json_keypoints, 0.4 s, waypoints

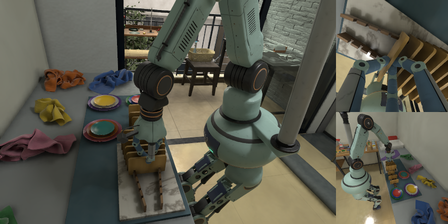R 353 180 98, 2 0 -100, -1 -100 0, 1, tips 0 -13 146, 6 4 145, -5 4 145. Base. Camera 440 627 548, -24 -81 -53, -97 23 9
{"arm": {"points": [351.0, 180.0, 217.9, 352.9, 190.7, 97.9, 352.7, 169.2, 97.9], "thumb": [0.0, -12.7, 146.2], "index": [5.9, 4.1, 145.1], "middle": [-4.9, 4.0, 145.4]}, "base": [0.0, 0.0, 0.000]}

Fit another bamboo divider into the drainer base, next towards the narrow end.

{"arm": {"points": [350.7, 176.6, 211.6, 352.9, 189.8, 91.9, 352.7, 169.8, 91.4], "thumb": [0.0, -11.7, 146.1], "index": [4.9, 4.1, 145.1], "middle": [-3.9, 4.0, 145.3]}, "base": [-0.2, -0.1, 0.000]}
